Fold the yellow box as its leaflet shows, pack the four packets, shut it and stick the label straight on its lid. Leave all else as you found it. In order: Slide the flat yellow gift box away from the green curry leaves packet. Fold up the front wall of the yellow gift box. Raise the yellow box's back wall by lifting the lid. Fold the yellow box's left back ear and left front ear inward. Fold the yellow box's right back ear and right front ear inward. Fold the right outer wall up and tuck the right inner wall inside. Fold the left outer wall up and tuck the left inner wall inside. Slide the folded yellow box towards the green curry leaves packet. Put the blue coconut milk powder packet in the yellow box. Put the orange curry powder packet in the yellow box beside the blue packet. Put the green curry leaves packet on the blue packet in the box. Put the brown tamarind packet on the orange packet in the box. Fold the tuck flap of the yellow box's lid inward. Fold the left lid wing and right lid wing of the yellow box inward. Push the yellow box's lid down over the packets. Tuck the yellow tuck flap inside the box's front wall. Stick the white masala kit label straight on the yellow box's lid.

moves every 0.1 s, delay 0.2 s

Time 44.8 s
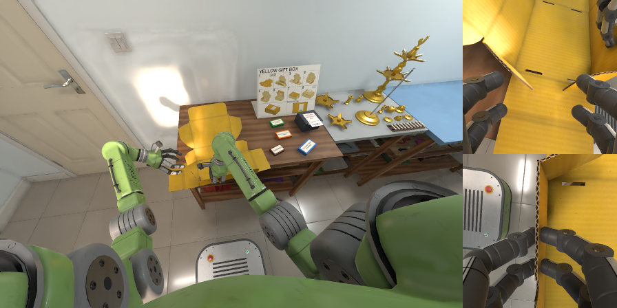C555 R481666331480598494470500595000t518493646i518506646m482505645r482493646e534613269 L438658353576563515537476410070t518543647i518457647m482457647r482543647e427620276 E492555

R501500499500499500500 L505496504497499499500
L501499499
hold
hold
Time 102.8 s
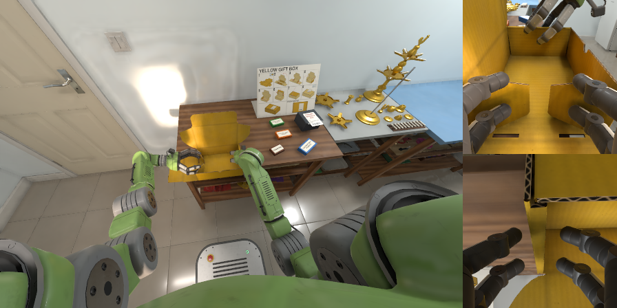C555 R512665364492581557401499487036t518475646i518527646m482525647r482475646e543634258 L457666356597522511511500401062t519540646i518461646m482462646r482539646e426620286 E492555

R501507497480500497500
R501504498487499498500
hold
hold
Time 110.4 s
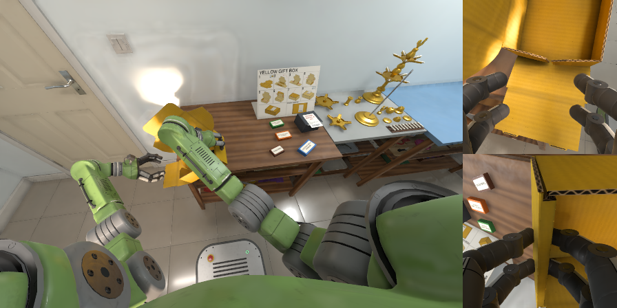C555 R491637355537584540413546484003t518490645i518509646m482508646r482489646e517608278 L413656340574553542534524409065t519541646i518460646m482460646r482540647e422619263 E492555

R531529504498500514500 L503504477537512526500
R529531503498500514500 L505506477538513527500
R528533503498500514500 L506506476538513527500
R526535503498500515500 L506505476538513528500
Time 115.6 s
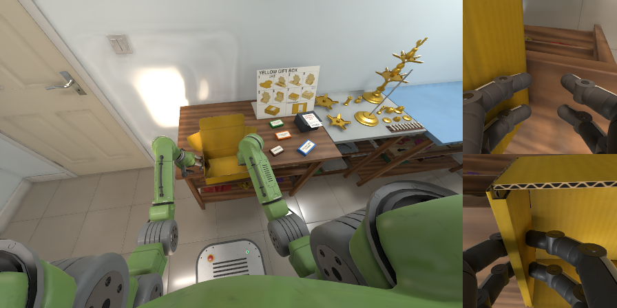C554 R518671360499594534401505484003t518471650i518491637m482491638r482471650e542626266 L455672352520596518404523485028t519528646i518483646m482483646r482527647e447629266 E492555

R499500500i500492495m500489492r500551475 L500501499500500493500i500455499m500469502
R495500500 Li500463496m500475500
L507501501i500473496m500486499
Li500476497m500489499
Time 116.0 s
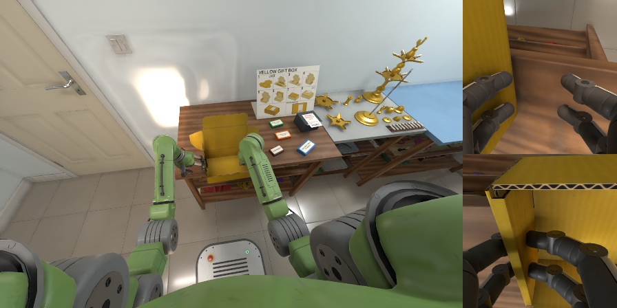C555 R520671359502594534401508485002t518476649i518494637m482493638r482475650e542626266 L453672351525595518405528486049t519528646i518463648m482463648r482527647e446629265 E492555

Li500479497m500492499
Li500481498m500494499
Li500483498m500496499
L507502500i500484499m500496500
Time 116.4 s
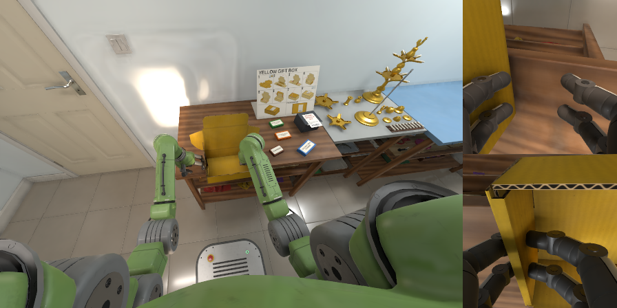C555 R520671360502594534401507485002t518476649i518494637m482493638r482475650e541626266 L453672351524595518405527486048t519528646i518464647m482464647r482527647e446629265 E492555

L499502499i500484499m500497500
L490501497i500485500m500498500
R494501499500500503500 L484502496502499498500i500487500m500499500
R497502499500500503500t500534484i500485491m500483489r500544476 L481502495503498493500i500491500m500504500
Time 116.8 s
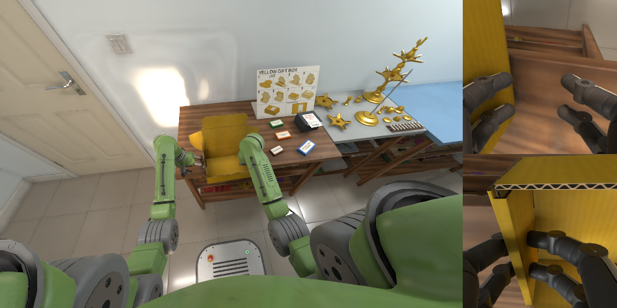C555 R519670359500594534401506484002t518478649i518496638m482495639r482477650e541626266 L450672350524595518405527486052t519528646i518460647m482464647r482527647e445629265 E492555

R499502500500500503500 L479504495505498486500i500499501m500507500
R499502500500500504500 L479505495507498479500i500504501m500507500
R499503500500500504500 L480506495508498476500i500508501
R499503500499500504500t500531485r500542477 L480505496508497475500i500512500
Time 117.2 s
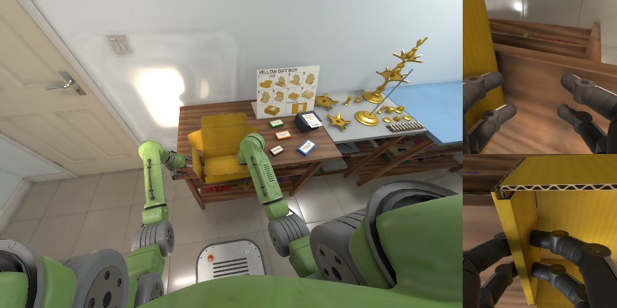C555 R518670360497594535401503484002t518479649i518497639m482497639r482478649e542626266 L443673349542587525412546486055t519528646i518457648m482469647r482527647e440630261 E492555

R499503501 L482503497507497475500i500512499
R500504501500500503500 L483502497506498475500i500509499
R500504500500501503500 L485501497505499475500i500505499
L487499497505500474500
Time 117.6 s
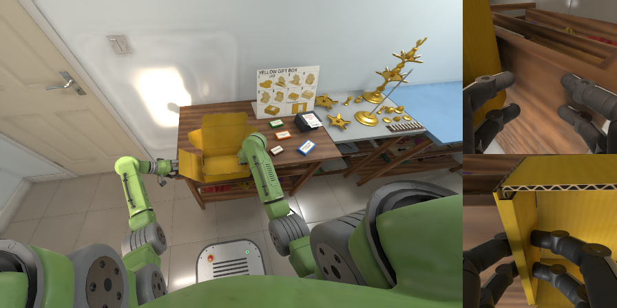C555 R518670360493594535401499484002t518479649i518497639m482497639r482479649e542626266 L436674348572559535440579490042t519528646i518470647m482471647r482527647e433631262 E492555

R500504500i500482490r500541478 L489498498504500474500
L490498498504499476500
L493498499503499485500
L498499499501500494500r500501500
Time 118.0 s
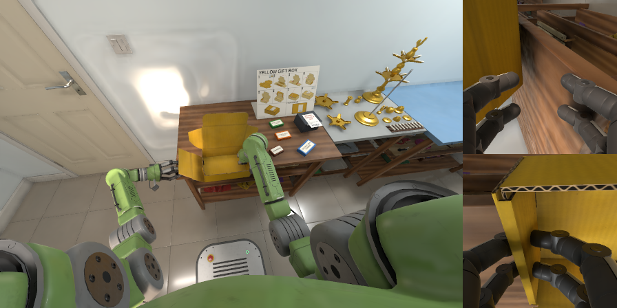C555 R518670361493594534401498485002t518479649i518497639m482497639r482479649e542626266 L431673348588528538472596495040t519528646i518472647m482471647r482527647e424629268 E492555

Lr500502500
hold
hold
hold
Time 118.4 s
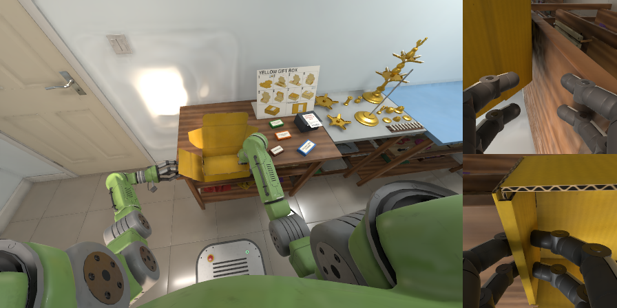C555 R518670361493594534401498485002t518479649i518497639m482497639r482479649e542626266 L431672348589525538474597496040t519528646i518472647m482471647r482527647e422629269 E492555

Lr500502500
L501501501
hold
hold
Lr500503501
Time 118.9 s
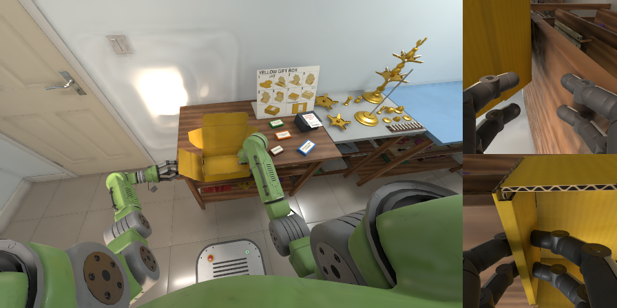C555 R518670361493594534401498485002t518479649i518497639m482497639r482479649e542626266 L431672348589526538474596496040t519528646i518472647m482471647r482526646e422629269 E492555

Lr500504501
R501504501498500501500t500518494i500489495m500488494r500525491
R503504503497500500500t500502500i500499500m500498500r500502500
R505503505495500500500t500499500i500501500m500501500r500499500 Lr500504500
R506503506495500500500t500499499i500502500r500499499 Lr500505500
R506502507495500499500t500499499i500502500m500502500r500499499
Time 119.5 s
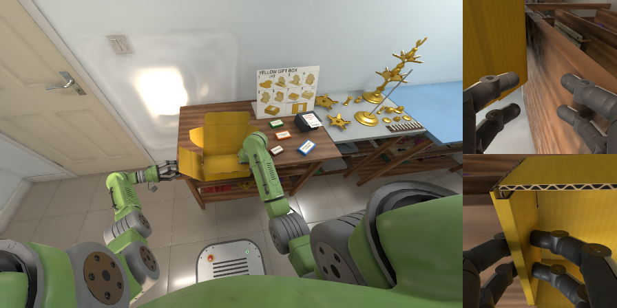C555 R519671362494595531401498485005t518477649i518498639m482497640r482477650e542625269 L431672348589526538474596496040t519528646i518472647m482471647r482527647e422629269 E492555

R506500506495501499500t500498499i500502500m500502500r500498499
R505500505495501499500t500495499i500515504m500516504r500495499 Lr500506501
R502502503495500499500t500491498i500525506m500529506r500493498 Lr500507501
R500503502495500499500t500491499i500527506m500529505r500492498
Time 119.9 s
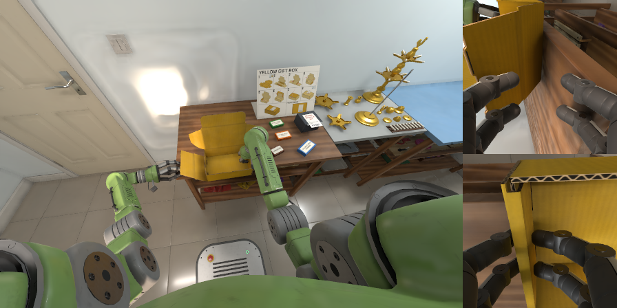C555 R521671364495597524401499486014t518474648i518503640m482503641r482474649e541623275 L431672348589526538474596496040t519528646i518472647m482471647r482526646e422629269 E492555

R499504502496500499500t500496499m500518503r500495499
R498504502496500499500t500500499i500510501r500498499
R498505502495500500500t500502500i500505501 Lr500507501
R499504502496500500500t500501500m500501500
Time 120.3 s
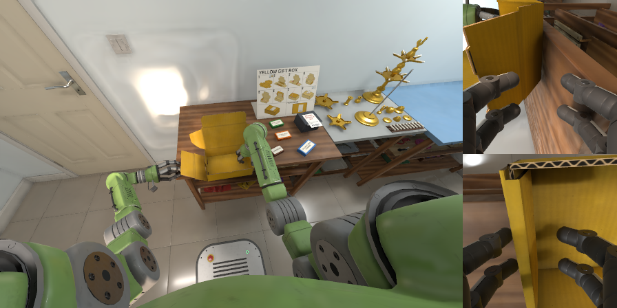C555 R521673365497598518401499486046t518466647i518528646m482530646r482468647e540621279 L431672348589526538474596496040t519528646i518472647m482471647r482527647e422629269 E492555

Rm500501500
hold
R500499499
hold
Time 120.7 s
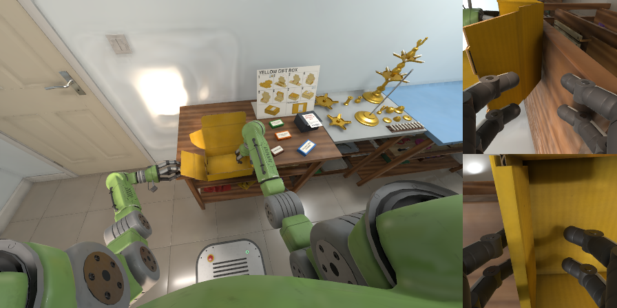C555 R520674365497599513401499486048t518468647i518532647m482532646r482468647e539620282 L431672348589526538474596496040t519528646i518472647m482471647r482528647e422629268 E492555

Lr500507500
hold
R500500500
R500501500
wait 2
R501499500 Lr500508501
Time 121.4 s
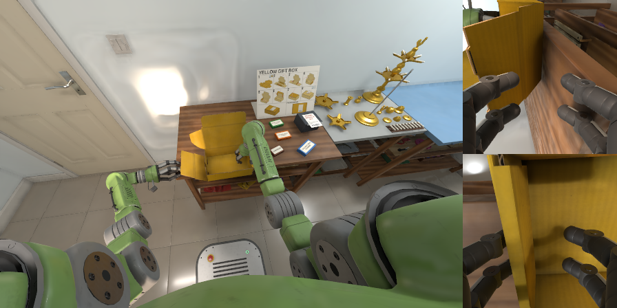C555 R520675365497599513401499486048t518468647i518532647m482532646r482468647e539620282 L431672348589526538474596496040t519528646i518472647m482471647r482527646e422629269 E492555

R501500500
R498507505496499499500
R496514511492498497500 L501500499
R496515510494498498500 L509496502499499504500
R499512504498499499500 L519489505498499507500
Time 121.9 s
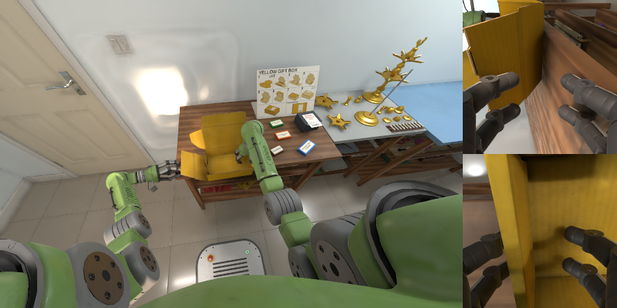C555 R519678368499600507401500485048t518468647i518532647m482532646r482468647e538619288 L431672348589526538474596496040t519528646i518472647m482471647r482529647e422629269 E492555

R501508499 L525483504499499507500
R503507497500500500500 L526480503500500505500r500497500
Ri500502502 L526482504500500504500r500494499
R502507498i500503502 L525484505499500504500
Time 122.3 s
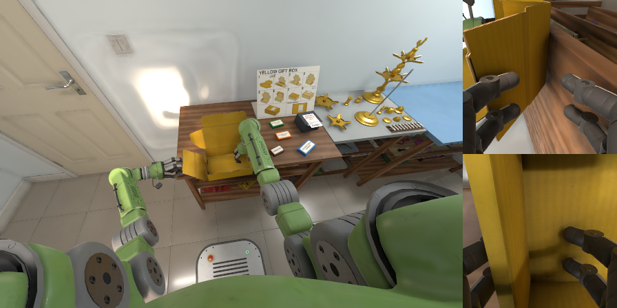C555 R519680370498600505401499484047t518468647i518531645m482532646r482468647e537618291 L441666350585536539464593494040t519528646i518472647m482471647r482533647e430631264 E492555

L525485504499500504500
L526486504499500505500r500498500
Ri500503503 L527489505499501506500
L527493505499501507500
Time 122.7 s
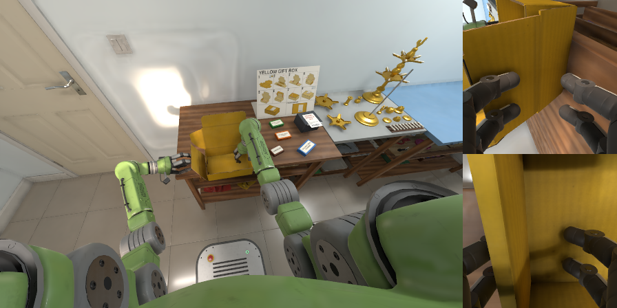C555 R519680370498600505401499483047t518468647i518531645m482532646r482468647e537618292 L452660352582543538457590492039t519528646i518472647m482471647r482528647e436631260 E492555

L526497505498502506500
Ri500504503 L524499505498502506500
L522502504497502508500i500499500
L520506503496503511500
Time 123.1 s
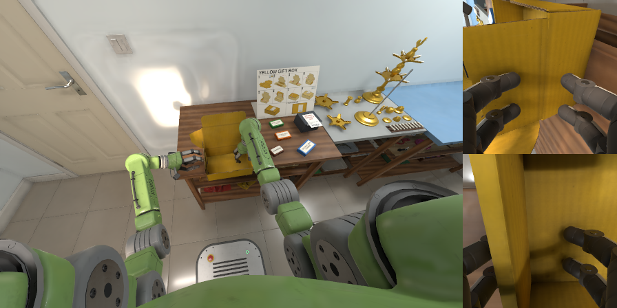C555 R519680370498600505401499483047t518468647i518531646m482532646r482468647e537618292 L462659354578551535448585491038t519528646i518473646m482471647r482528647e440631260 E492555

L516508503494504515500
Ri500505503 L512509503494503519500i500497501
L508511502495502517500
Ri500506503 L505514501496501513500
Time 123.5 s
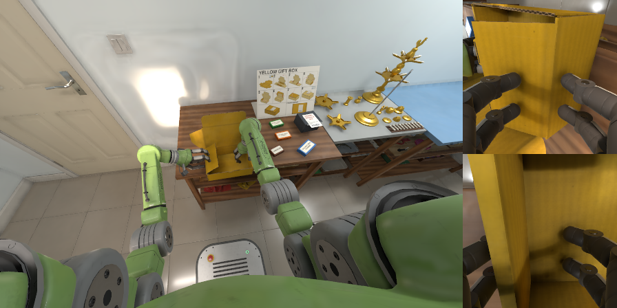C555 R519679370498600505401499483047t518468647i518531646m482532646r482468647e537618292 L468663355566570527430571488039t519528646i518473646m482471647r482528647e443629264 E492555

L503516500497501512500i500498501
L503516500498500512500
L504513500498500515500i500501500
Ri500506502 L506511501497500520500
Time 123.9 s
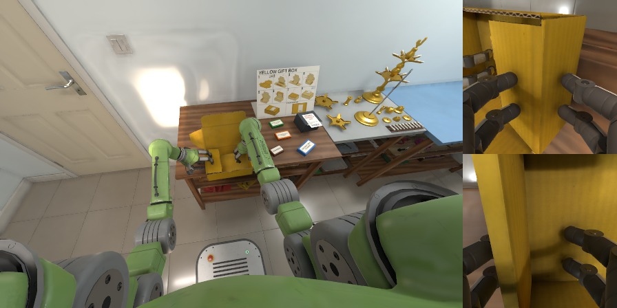C555 R519679370498600505401498483048t518468647i518531647m482532646r482468647e537618292 L468669355555580523420559486043t519528646i518469647m482471647r482528647e445628265 E492555

L506510501496500523500i500503500
L506510501496500523500i500504500m500502499
Ri500506502 L505509501496499523500i500505500
L505508501496499522500
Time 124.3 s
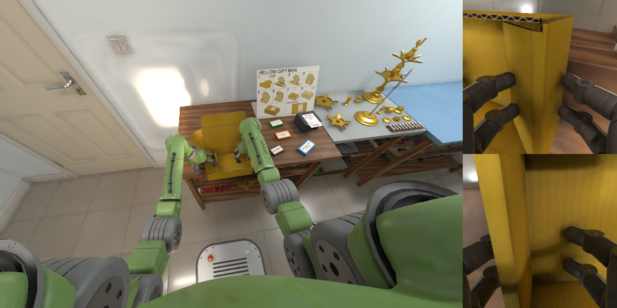C555 R519679370498600505401498483048t518468647i518532646m482532646r482468647e537618292 L470674355525595518405528484043t519528646i518469647m482471647r482528647e449627268 E492555

L503505500498500514500i500505499
hold
L499501499500500501500
hold
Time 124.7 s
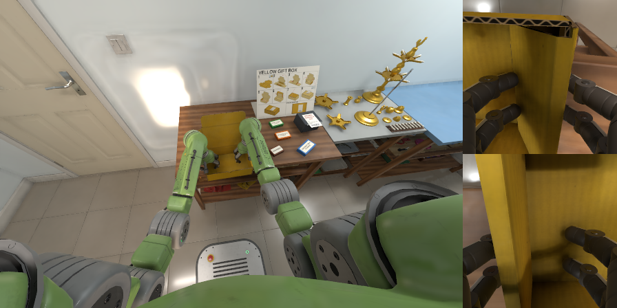C555 R519679370498600505401498483049t518468647i518532646m482532646r482468647e537618292 L470675355508598516402511483041t519528646i518472647m482472646r482528647e453626270 E492555

hold
Ri500506503 L496501499t500498500i500502500m500501501r500498500
L493502499t500496500i500501500m500504500r500495500
L491502498t500496500i500501500r500495500
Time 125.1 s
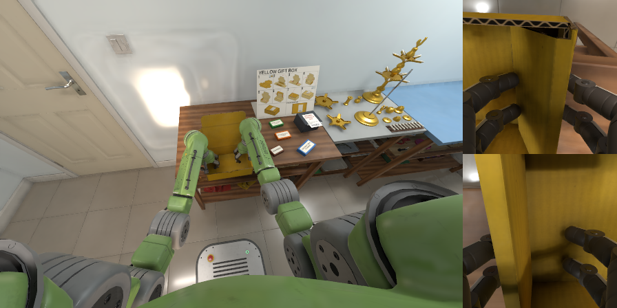C555 R519679370498600505401498483049t518468647i518532646m482532646r482468647e537618292 L470675355508598516402511483040t519528646i518471647m482472646r482527647e453626270 E492555

L492501498t500496500i500501500m500500499r500495500
L495500499t500496500m500499500r500495500
Lt500496500m500501500r500495500
L499499500t500496500m500501500r500495500
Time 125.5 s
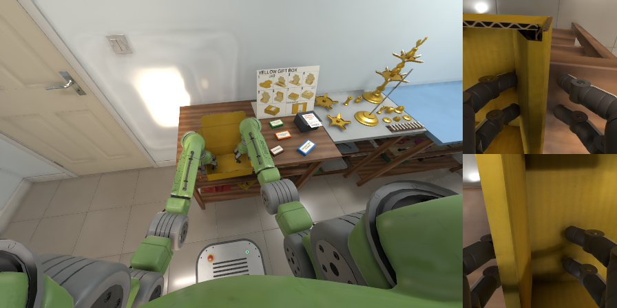C555 R519679370498600505401498483048t518468647i518532647m482532646r482468647e537618292 L467676355508598516402511483037t519522646i518470647m482471647r482521647e452626269 E492555

Ri500506502 Lt500496500i500502499m500501500r500495500
Lt500496500r500495500
Lt500496500i500502499r500495500
Lt500496501i500501500r500495500
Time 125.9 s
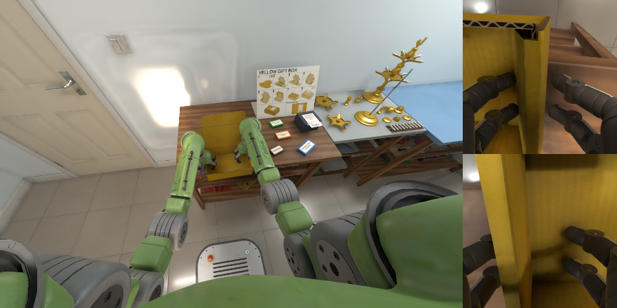C555 R519679370498600505401498483048t518468647i518532647m482532646r482468647e537618292 L467676355508598516402511483031t519516646i518469647m482470647r482515647e452626269 E492555

Lt500496501r500495500
Lt500495500i500501500r500495500
Lt500494500r500500499
Lt500495498i500508498m500508498r500493497
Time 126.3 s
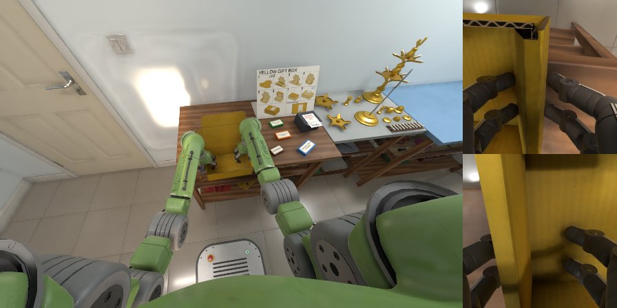C555 R519679370498600505401498483048t518468647i518532647m482532646r482468647e537618292 L467676355508598516402511483028t519512647i518468647m482470647r482511647e452626269 E492555

Lt500487493i500522493m500522493r500480490
Lt500479488i500534488m500534487r500470483
Lt500478487i500532487m500533486r500468480
Ri500507502 Li500530488m500531487
Li500523491m500525490
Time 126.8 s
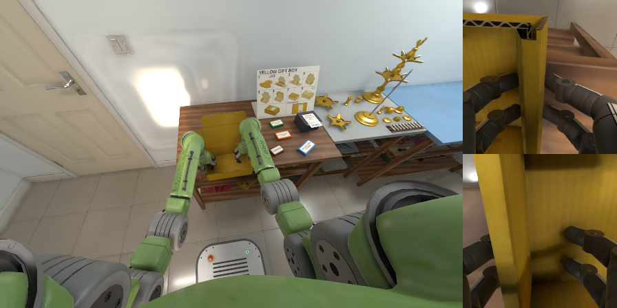C555 R519679370498600504401498483048t518468647i518531646m482532646r482468647e537618292 L467676355508598516402511483013t519508645i518479644m482479645r482507645e453627269 E492555

Lt499484490i500515494m500519492r500474483
Ri500509503 Lr500474484
Ri500510503
hold
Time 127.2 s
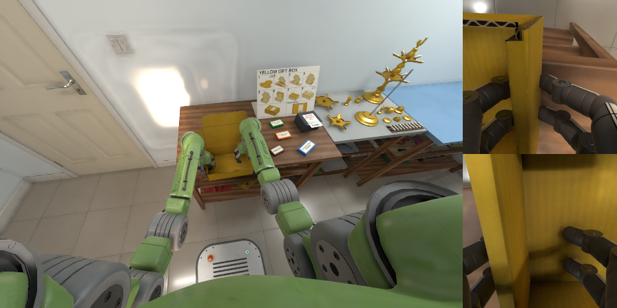C555 R519679370498600505401499483046t518468647i518530646m482532646r482468647e537618292 L466676354508598516402510483004t518504644i518484643m482484643r482504644e453627269 E492555

Ri500511503
hold
Ri500512503
hold
Ri500512503 L504498501500500500500t500486492i500513495m500516493r500477486
Ri500513503 L504499501499500506500t500490495i500507498m500511496r500482490
L505500501497501513500t500492496i500503499m500507498r500486492
L506500501497501516500t500494497i500501500m500505499r500488494
